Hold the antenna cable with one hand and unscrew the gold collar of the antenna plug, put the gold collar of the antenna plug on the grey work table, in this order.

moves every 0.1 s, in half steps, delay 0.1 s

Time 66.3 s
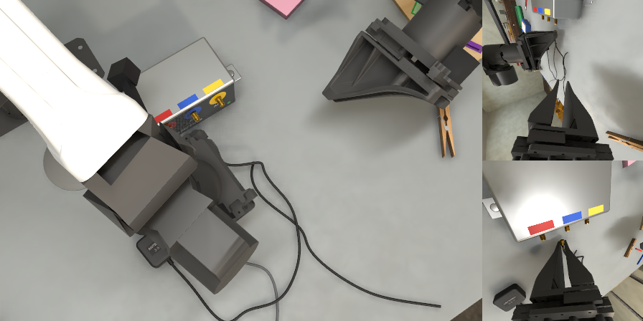C573 R486658304532589532575455549008 L520641312440555442555581520014

R501520496486504515500 L529476512502502484500
R501518498494502508500 L518484506
R501514498 L509490502501500496500
R500510500
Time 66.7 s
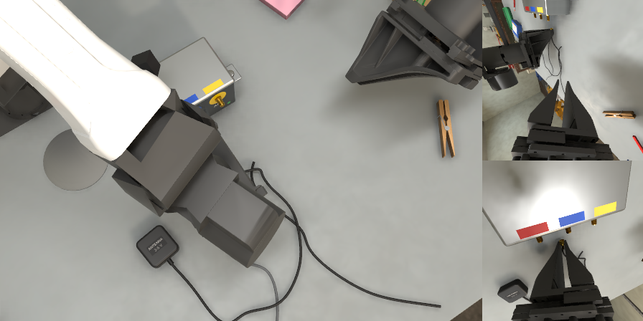C573 R486661303523595522580468551008 L525637315445563445564574521014

L504494498
hold
hold
hold
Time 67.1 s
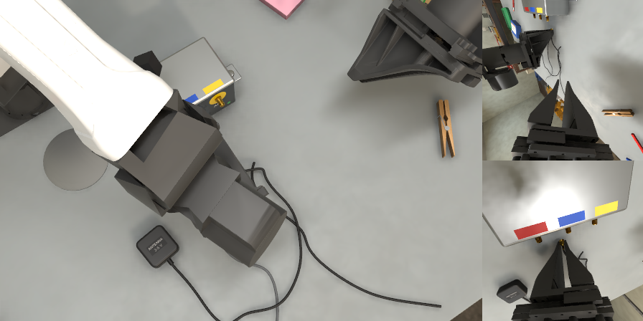C573 R487661303523595522580468551008 L526637315445563446564574521014

hold
hold
hold
hold
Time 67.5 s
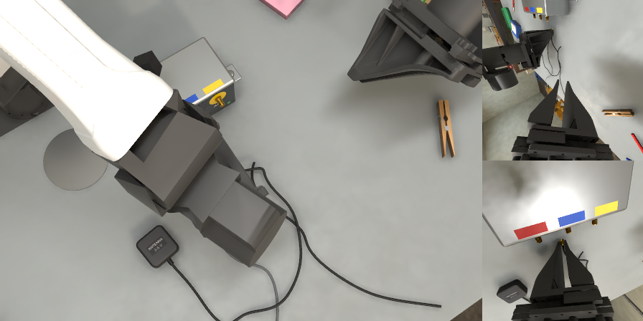C573 R487661303523595522580468551008 L526637315445563446564574521014

hold
hold
hold
hold
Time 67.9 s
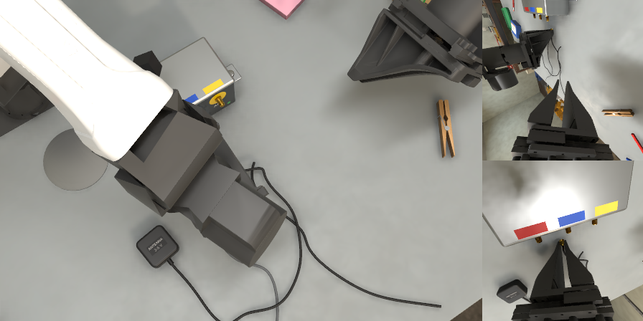C573 R487661303523595522580468551008 L526637315445563446564574521014

hold
hold
R499508502499500502520
hold
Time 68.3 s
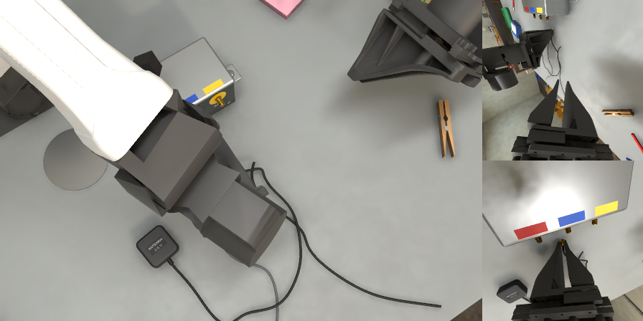C573 R487661303523595522580468551008 L526637315445563446564574521014

hold
hold
R488508493
R486488492
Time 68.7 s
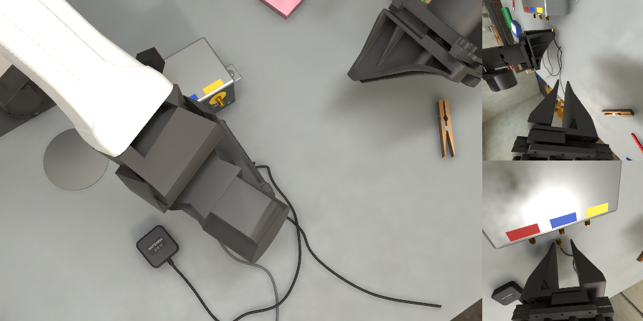C573 R488660304526594523579466551028 L526637315445563446564574521014

R485460486496500505500
R484424472496502495500
R480398457497504485500
R469392445498506476500
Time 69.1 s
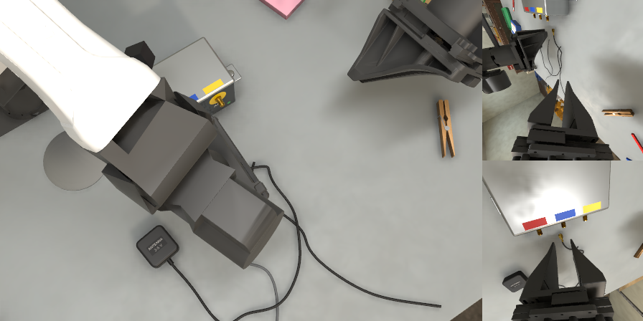C573 R486652301526594523579466551028 L526637315445563446564574521014

R459404442499506472500
R453424443502508471500
R455442447502506474500
R463460456502506478500
